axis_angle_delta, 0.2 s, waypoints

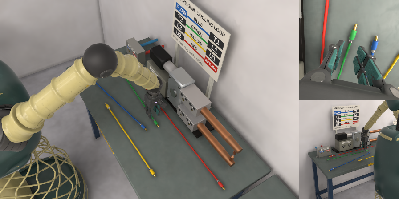R 740 -250 61, -1 0 -100, -100 4 1, 36. Camera 228 -1034 1321, 34 54 -78, 85 -52 1

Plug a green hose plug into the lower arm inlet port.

position: 0.1 0.1 -0.9; gripper: 3.6
